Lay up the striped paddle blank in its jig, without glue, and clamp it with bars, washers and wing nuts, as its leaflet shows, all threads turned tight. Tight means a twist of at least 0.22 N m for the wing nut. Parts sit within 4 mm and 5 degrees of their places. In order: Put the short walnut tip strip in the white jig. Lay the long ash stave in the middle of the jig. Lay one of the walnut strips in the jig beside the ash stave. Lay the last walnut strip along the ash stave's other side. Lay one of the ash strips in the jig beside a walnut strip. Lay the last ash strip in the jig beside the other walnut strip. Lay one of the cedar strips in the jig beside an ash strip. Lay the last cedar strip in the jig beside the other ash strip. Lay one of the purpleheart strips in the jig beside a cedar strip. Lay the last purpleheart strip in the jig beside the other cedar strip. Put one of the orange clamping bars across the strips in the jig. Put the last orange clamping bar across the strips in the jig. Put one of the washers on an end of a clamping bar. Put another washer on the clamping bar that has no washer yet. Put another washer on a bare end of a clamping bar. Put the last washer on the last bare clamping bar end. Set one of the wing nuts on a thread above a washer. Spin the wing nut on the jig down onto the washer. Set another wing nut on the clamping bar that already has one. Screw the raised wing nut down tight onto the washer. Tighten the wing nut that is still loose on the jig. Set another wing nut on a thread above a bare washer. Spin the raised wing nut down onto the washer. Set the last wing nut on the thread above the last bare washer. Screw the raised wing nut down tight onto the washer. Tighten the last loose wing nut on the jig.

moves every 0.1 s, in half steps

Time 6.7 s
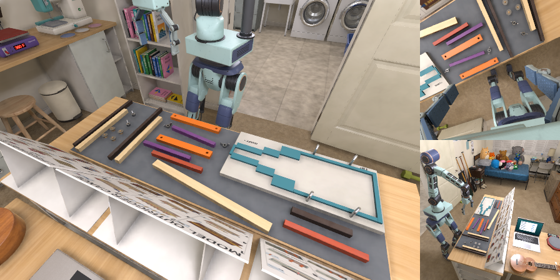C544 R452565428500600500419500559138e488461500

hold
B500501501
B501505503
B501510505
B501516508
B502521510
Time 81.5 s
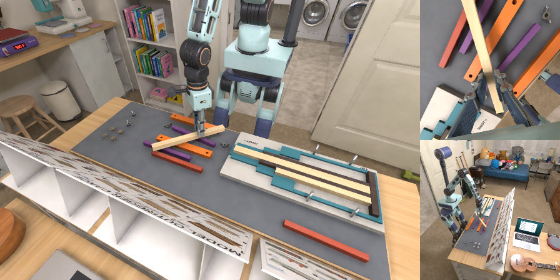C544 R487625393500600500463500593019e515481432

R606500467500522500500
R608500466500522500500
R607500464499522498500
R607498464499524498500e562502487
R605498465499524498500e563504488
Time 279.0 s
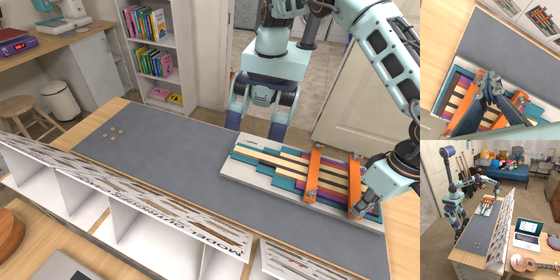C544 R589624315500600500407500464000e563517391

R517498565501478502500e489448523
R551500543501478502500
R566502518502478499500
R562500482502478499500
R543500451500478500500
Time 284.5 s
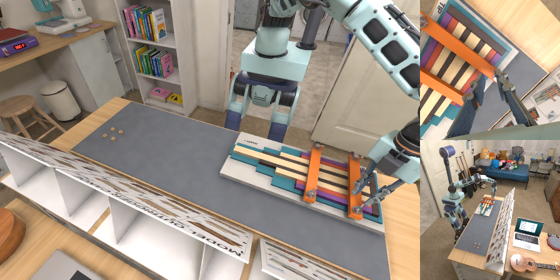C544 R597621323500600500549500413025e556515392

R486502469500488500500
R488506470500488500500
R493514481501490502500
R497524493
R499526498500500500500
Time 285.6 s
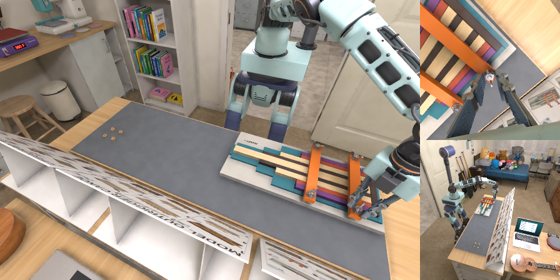C544 R595627318499600500555500416025e557523389

hold
hold
hold
R500500500
hold
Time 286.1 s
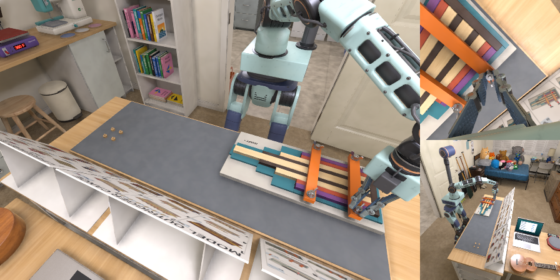C544 R595627318499600500555501416016e557523389

R500500500500520500500
R500500500500558500500
R500500500500586500500
R500500500500594500500e510492502
R502500499500596500500
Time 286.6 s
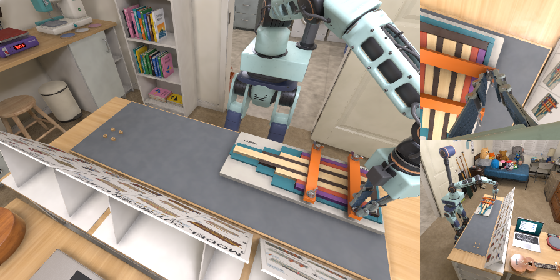C544 R595627318500600500503500400015e559522390

R502500499500596500500
R501500497500594500500
R501500497500594500500
R501500497500596500500
R501500497500596500500
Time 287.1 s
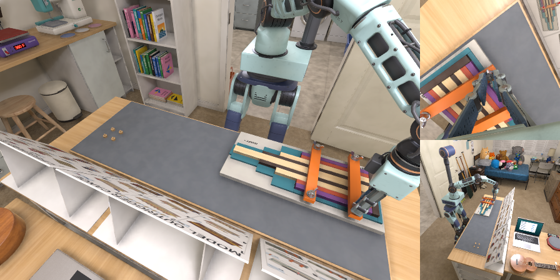C544 R595627318500600500425500434015e564519391

R501500497500596500500
R499500498500596500500
R497500499500594500500
R498500501500596500500
R498500501501582502500
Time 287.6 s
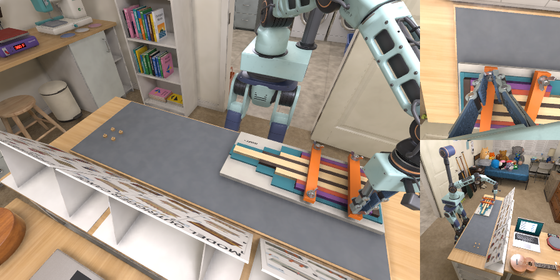C544 R595627318500600500401500516015e569517392

R500500500501558502500
R500500500500532500500
R500500500500516500500
hold
hold
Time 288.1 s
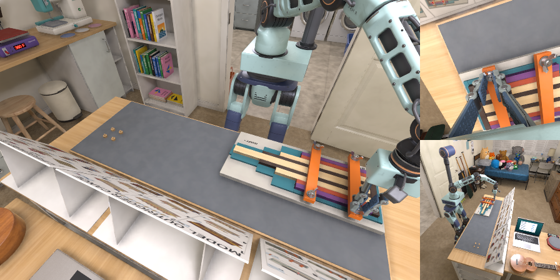C544 R595627318500600501410500543015e571517392

R500500500500502500510
hold
hold
R500500500
R501496502
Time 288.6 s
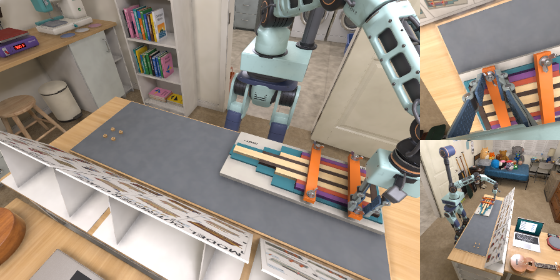C544 R595627318500600501410500543025e571517392

R504478509
R509458520498496501500e492460517
R519454542498476501500e490442527
R528466564500452500500
R536482578502436499500
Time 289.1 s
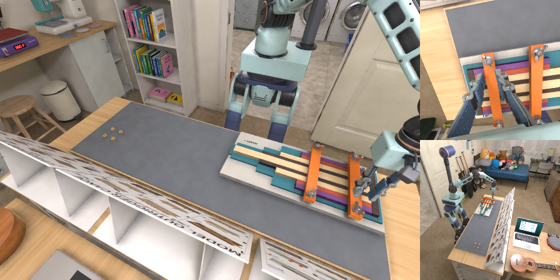C544 R599618327500600499404500526025e570505398

R540492585503428501500
R540498587501428502500
R540498587500430500500
R543500593503432501500
R542502595503438501500
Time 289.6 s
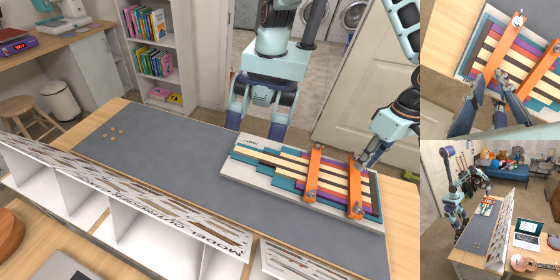C544 R610617350499600499408499462025e570493406

R540504587502456499500
R532506569502476499500
R518514538503490501500
R506520513
R500514500502500499500
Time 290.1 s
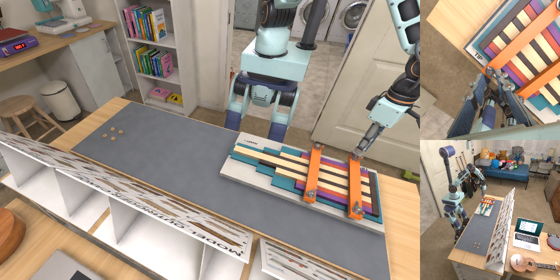C544 R617621365499600500419499442025e573490410

R499504498
hold
hold
R500514500
R500528500500502500500
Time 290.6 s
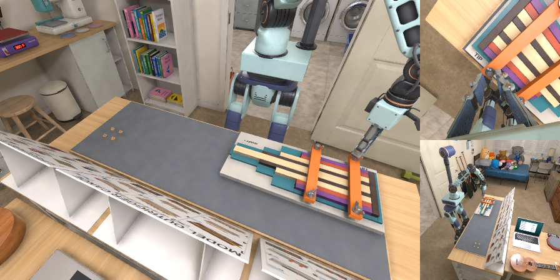C544 R616622365499600500419500442025e573490409

R500530500
R500522500
R500512500
hold
hold
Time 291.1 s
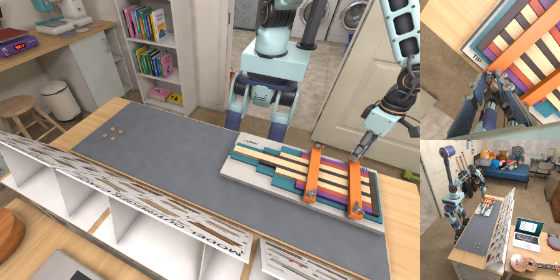C544 R617627365499600500418500442025e574493407

hold
R500498500500500500475
hold
R500500500
hold
hold
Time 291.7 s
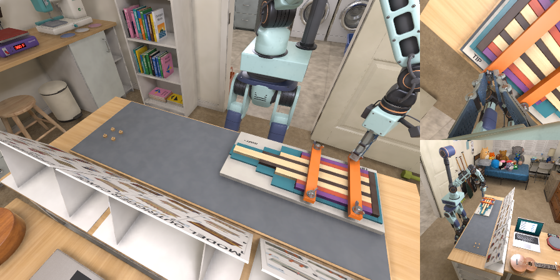C544 R617627365499600500418500442016e574493407

hold
R500500500500518500500
R500500500500548500500
R500500500500570500500
R500500500500578500500
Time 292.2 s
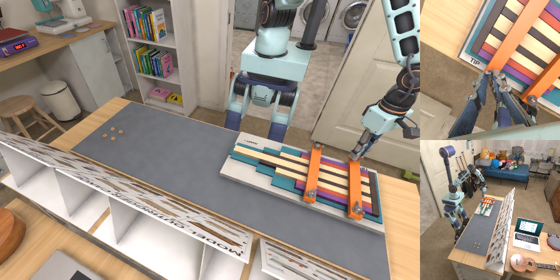C544 R617627365500600500405500469015e577492408

R500500500500578500500
R500500500500578500500
R499500498498568501500
R499500498499552503500
R499500498500532500500
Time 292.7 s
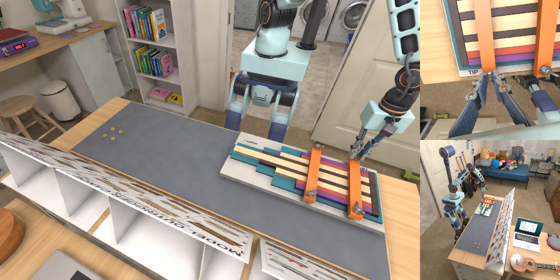C544 R617627365499600500405499530015e583491412

R499500498500516500500
hold
hold
R499500498500502500525
hold
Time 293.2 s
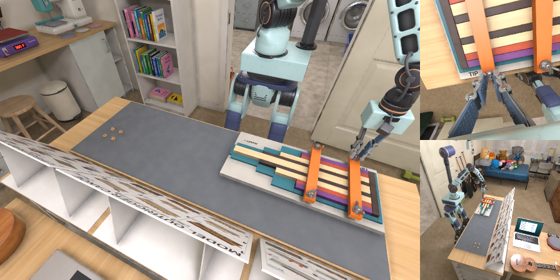C544 R617627364500600500407500536017e583491412

hold
hold
hold
hold
R501496502
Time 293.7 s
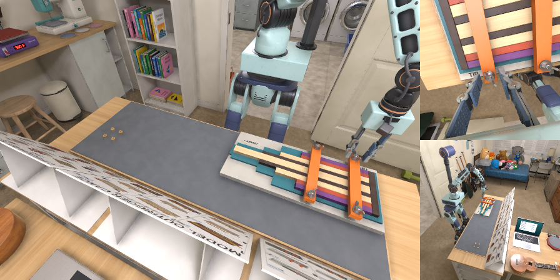C544 R616627364500600500407500536040e584491412

R501480502
R501456502e483476517
R503428505
R506410513
R514402531
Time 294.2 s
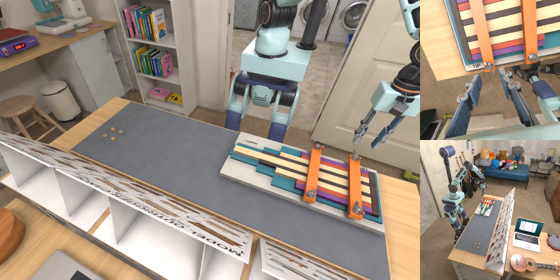C544 R617610367500600500407500536040e580483419

R519408546
R522428547
R518450538
R510476522
hold
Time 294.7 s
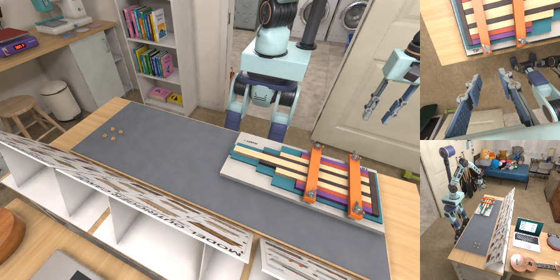C544 R622596376500600500407500536040e578473431

hold
hold
hold
hold
hold
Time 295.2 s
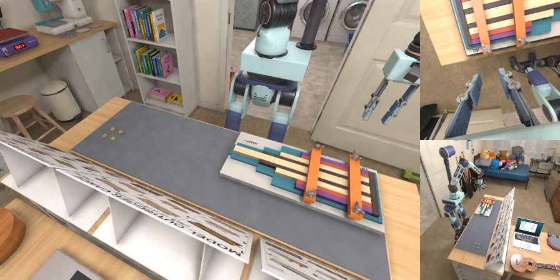C544 R622596376500600500407500536040e578473431

hold
hold
hold
hold
hold
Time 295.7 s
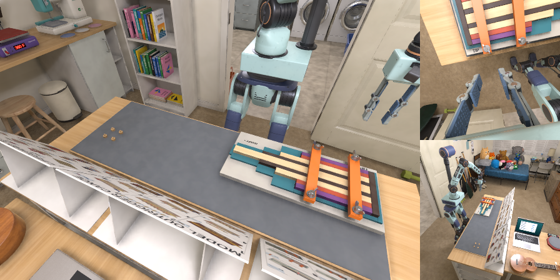C544 R622596376500600500407500536040e578474431

done
